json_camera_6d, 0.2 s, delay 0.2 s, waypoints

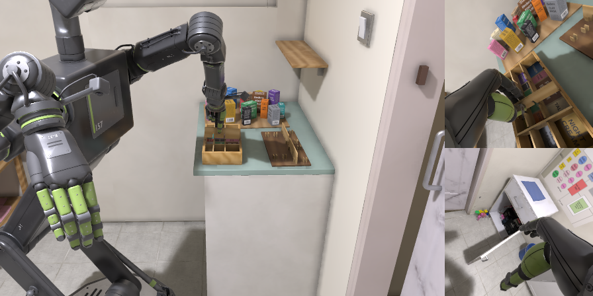R -219 104 602, -1 89 45, 59 37 -72, 96, tips 15 -12 123, 21 106 124, 4 106 125, -13 107 122, -28 104 102. L -9 -73 1499, -1 88 47, -1 47 -88, 0, tips 14 -39 124, 20 -54 125, 4 -54 124, -10 -40 66, -21 -39 60. Base. Camera 708, 0 -89 -45
{"right": {"position": [-0.219, 0.104, 0.602], "rotation": [0.808, -0.259, 0.530, 0.589, 0.365, -0.721], "gripper": 0.096, "thumb": [0.015, -0.012, 0.123], "index": [0.021, 0.106, 0.124], "middle": [0.004, 0.106, 0.125], "ring": [-0.013, 0.107, 0.122], "little": [-0.028, 0.104, 0.102]}, "left": {"position": [-0.009, -0.073, 1.499], "rotation": [1.000, 0.018, -0.003, -0.011, 0.471, -0.882], "gripper": 0.000, "thumb": [0.014, -0.039, 0.124], "index": [0.020, -0.054, 0.125], "middle": [0.004, -0.054, 0.124], "ring": [-0.010, -0.040, 0.066], "little": [-0.021, -0.039, 0.060]}, "base": [0.000, 0.000, 0.000]}

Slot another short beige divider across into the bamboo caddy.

{"right": {"position": [-0.219, 0.104, 0.603], "rotation": [0.801, -0.262, 0.538, 0.598, 0.359, -0.716], "gripper": 0.096, "thumb": [0.015, -0.012, 0.123], "index": [0.021, 0.106, 0.124], "middle": [0.004, 0.106, 0.125], "ring": [-0.013, 0.107, 0.122], "little": [-0.028, 0.104, 0.102]}, "left": {"position": [-0.007, -0.067, 1.502], "rotation": [1.000, 0.019, 0.002, -0.007, 0.471, -0.882], "gripper": 0.001, "thumb": [0.014, -0.046, 0.122], "index": [0.020, -0.050, 0.124], "middle": [0.004, -0.051, 0.123], "ring": [-0.010, -0.041, 0.065], "little": [-0.021, -0.039, 0.060]}, "base": [0.000, 0.000, -0.001]}
